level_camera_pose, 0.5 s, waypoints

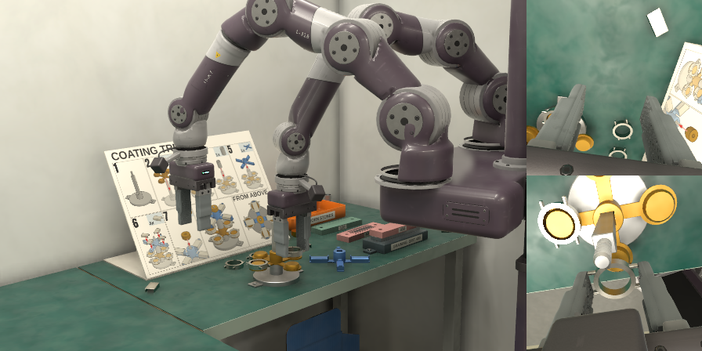R 49 436 1378, -1 100 0, 75 0 66, 48. L -151 377 1387, 1 100 0, -65 0 76, 56. Base. Camera 519, -1 20 98, 100 3 0
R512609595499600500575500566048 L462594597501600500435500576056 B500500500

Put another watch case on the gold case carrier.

R512614596499600500576501565038
